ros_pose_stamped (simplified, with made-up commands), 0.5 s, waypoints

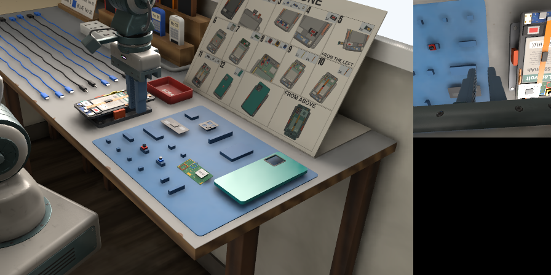R 352 -71 58, 0 -1 -100, 30 95 0, 16. Camera -329 -668 509, 73 46 -50, 55 -84 3
pose: {position: {x: 0.3521, y: -0.0710, z: 0.0577}, orientation: {x: 0.154, y: 0.988, z: -0.003, w: 0.002}}
gripper: {position: 0.0163}

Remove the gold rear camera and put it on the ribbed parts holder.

pose: {position: {x: 0.4481, y: 0.0270, z: 0.0528}, orientation: {x: 0.154, y: 0.988, z: -0.001, w: 0.004}}
